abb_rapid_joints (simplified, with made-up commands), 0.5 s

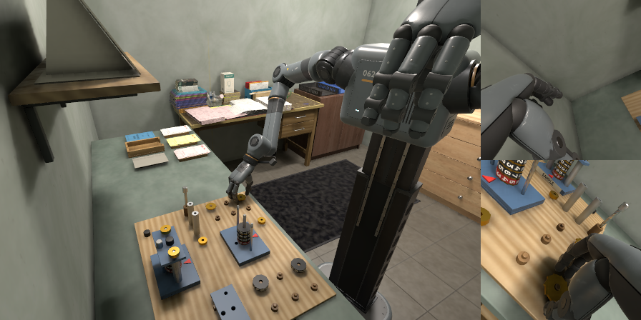R joints -30 74 -32 112 -18 -24 89, 345 -373 33, 1 1 -100, 100 -4 1, 46, tips 16 15 124, 26 78 125, 6 78 125, -13 40 66. L joints 154 73 -131 112 107 -57 56, 579 181 586, 0 0 -100, -100 -1 0, 96, tips 17 13 122, 29 -106 123, 6 -107 125, -18 -107 121. Torso joints 828. Base. Camera 917 281 674, -57 -66 -48, -76 65 1
T_ROB_R: MoveAbsJ [-30.2,73.9,-32.0,112.3,-18.1,-24.1,88.8], v10, fine, tool0;
T_ROB_R: g_MoveTo 46.2;
T_ROB_R: Set_thumb [16.5,15.1,123.6];
T_ROB_R: Set_index [26.4,77.9,124.6];
T_ROB_R: Set_middle [5.6,77.7,124.5];
T_ROB_R: Set_ring [-13.1,40.3,66.5];
T_ROB_L: MoveAbsJ [153.5,73.4,-131.2,112.3,106.5,-57.1,55.7], v10, fine, tool0;
T_ROB_L: g_MoveTo 96.0;
T_ROB_L: Set_thumb [16.9,12.6,122.0];
T_ROB_L: Set_index [29.1,-106.0,123.5];
T_ROB_L: Set_middle [5.6,-106.9,124.6];
T_ROB_L: Set_ring [-18.0,-107.0,121.0];
Set_torso [828.1];
Set_base [0.0,0.0,0.0];

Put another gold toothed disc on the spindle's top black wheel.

T_ROB_R: MoveAbsJ [-29.7,72.9,-32.4,111.4,-18.5,-23.9,88.5], v20, fine, tool0;
T_ROB_R: g_MoveTo 22.7;
T_ROB_R: Set_thumb [16.5,17.0,123.7];
T_ROB_R: Set_index [25.9,68.3,124.6];
T_ROB_R: Set_middle [5.6,74.3,124.6];
T_ROB_R: Set_ring [-13.2,40.3,66.6];
